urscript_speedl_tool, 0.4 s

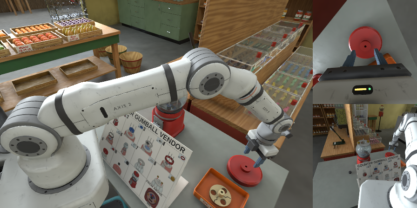R 415 617 414, 0 100 0, 19 0 -98, 56. Base. Camera 722, 1 63 78, 100 -2 0

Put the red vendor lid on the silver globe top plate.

speedl(in_tool([-0.001, 0.002, 0.026, 0.00, 0.00, 0.00]), a=5)
rq_move(124)
set_base([0.000, 0.000, 0.000])
